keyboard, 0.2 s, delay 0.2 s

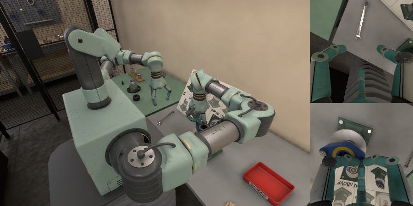R 159 595 664, 0 100 0, -30 0 95, 8, tips 0 -12 131, 11 6 132, -10 6 132. L -32 559 849, 0 100 0, 100 0 6, 81, tips 0 49 147, 42 -24 147, -42 -24 147. Base. Camera 758, -6 57 82, 99 10 0

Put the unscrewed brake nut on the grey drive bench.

R> q26 x8
